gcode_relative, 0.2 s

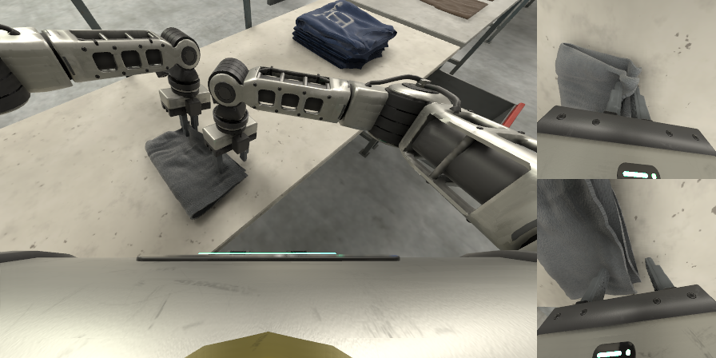R 367 96 831, -13 15 -98, 64 -74 -20, 64. L 484 233 825, -19 23 -95, 63 -72 -30, 15. Base. Head 0 62. Camera 104 0 1229, 47 0 -88, 0 -100 0

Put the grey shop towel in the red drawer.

T1 G91 G1 X-0.2 Y-0.2 Z-1.6
T2 G91 G1 X0.0 Y0.0 Z0.0 A0.0 B0.0 C0.0 S7.9
